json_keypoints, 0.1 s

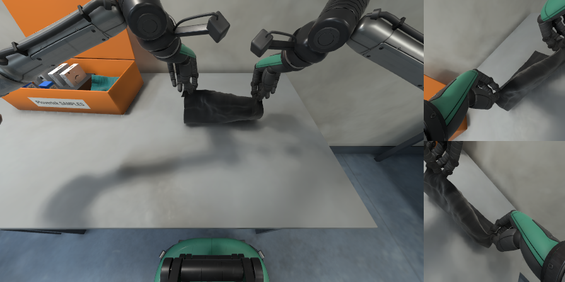R 547 -138 112, -2 -1 -100, 97 25 -2, 0, tips 15 46 122, 24 54 126, 3 53 125, -13 47 121, -27 49 109. L 549 63 134, 0 1 -100, -99 16 0, 0, tips 18 -48 121, 25 -56 126, 4 -51 124, -13 -50 122, -27 -52 110. Base. Head 0 38. Camera 198 0 367, 60 0 -80, 0 -100 0
{"right": {"points": [549.4, -137.1, 232.3, 537.2, -140.5, 112.5, 556.5, -135.5, 112.1], "thumb": [14.9, 45.7, 121.7], "index": [24.3, 53.8, 125.8], "middle": [2.7, 52.6, 124.7], "ring": [-12.8, 47.3, 121.4], "little": [-27.2, 49.1, 109.5]}, "left": {"points": [549.3, 61.6, 253.6, 539.3, 65.0, 133.6, 559.0, 61.7, 133.5], "thumb": [17.9, -48.5, 121.2], "index": [25.4, -56.3, 125.6], "middle": [3.8, -51.4, 123.7], "ring": [-12.9, -49.7, 121.7], "little": [-27.2, -51.7, 109.6]}, "base": [0.0, 0.0, 0.000], "head": [-0.001, 0.665]}

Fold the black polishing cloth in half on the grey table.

{"right": {"points": [535.9, -137.0, 219.8, 523.4, -140.5, 100.1, 542.8, -135.6, 99.6], "thumb": [19.7, 72.1, 106.8], "index": [19.0, 34.1, 116.5], "middle": [4.3, 43.7, 120.1], "little": [-27.1, 49.1, 109.5]}, "left": {"points": [536.8, 61.6, 241.1, 526.5, 65.0, 121.2, 546.3, 61.7, 121.1], "thumb": [19.8, -72.5, 107.4], "index": [19.4, -38.0, 116.9], "middle": [4.7, -46.4, 120.9], "ring": [-13.0, -49.6, 121.7]}, "base": [0.1, 0.0, 0.000], "head": [0.001, 0.665]}
